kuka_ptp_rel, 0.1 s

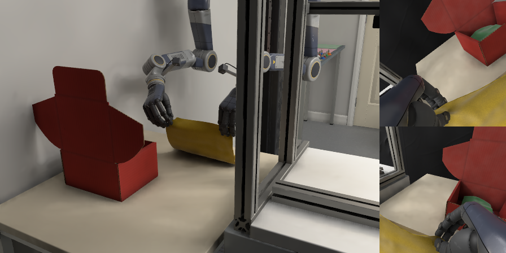R joints -18 -4 26 94 44 -58 -16, 457 -117 135, 3 55 -83, 99 9 9, 0, tips 16 42 123, 21 56 125, 5 56 125, -13 52 122, -28 53 109. L joints 22 -4 -38 102 -7 -57 14, 455 88 135, 8 -9 -99, -99 7 -9, 0, tips 15 -43 123, 21 -55 126, 4 -55 124, -12 -50 122, -28 -51 109. Torso joints 742. Base. Camera 1452 559 549, -81 -49 -34, -51 86 -3

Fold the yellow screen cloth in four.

R: PTP_REL {A1 0.37, A2 1.75, A3 0.38, A4 -2.54, A5 -0.12, A6 -0.36, A7 -1.17}
L: PTP_REL {A1 -0.26, A2 1.96, A3 -0.22, A4 -2.40, A5 0.81, A6 0.19, A7 0.79}
L: GRIP(0.4)
